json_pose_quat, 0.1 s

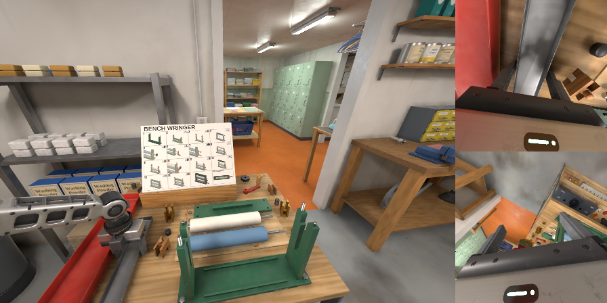R 338 -340 328, 48 0 -88, -76 50 -42, 110. L 346 426 19, 0 0 -100, 42 -91 0, 66. Base. Head 17 25. Camera 128 26 538, 87 26 -42, 28 -96 0
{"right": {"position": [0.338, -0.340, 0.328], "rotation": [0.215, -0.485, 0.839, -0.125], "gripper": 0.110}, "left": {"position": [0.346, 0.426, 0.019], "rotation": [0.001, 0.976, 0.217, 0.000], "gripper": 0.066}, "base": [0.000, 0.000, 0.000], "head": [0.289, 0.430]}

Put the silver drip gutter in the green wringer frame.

{"left": {"position": [0.346, 0.427, 0.019], "rotation": [0.002, 0.976, 0.218, 0.000], "gripper": 0.045}}
